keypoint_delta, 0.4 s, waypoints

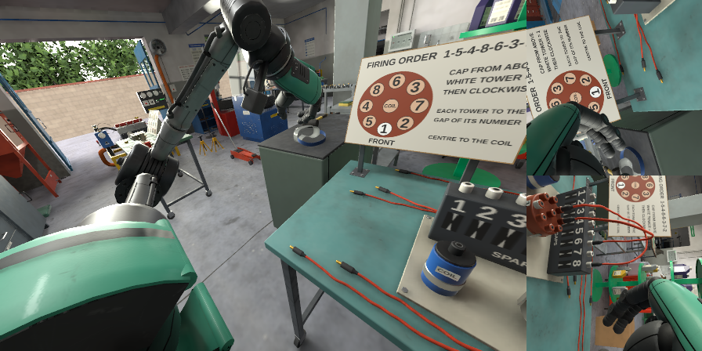R 513 103 -163, 61 78 12, -9 -8 99, 24, tips 15 27 124, 24 66 126, 6 66 126, -10 41 65, -22 39 59. L 54 97 429, -17 64 75, -97 -25 -1, 24, tips 15 -27 124, 24 -66 125, 7 -66 125, -10 -40 66, -21 -39 60. Base. Head 51 22. Camera 1242, -8 49 87, 99 17 0

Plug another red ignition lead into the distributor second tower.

R501500500499501504500501496t500500501i500499500m500500499r500500500l500500499 L501500500504501500495499500t500500500r500500500l500500500 B504610471
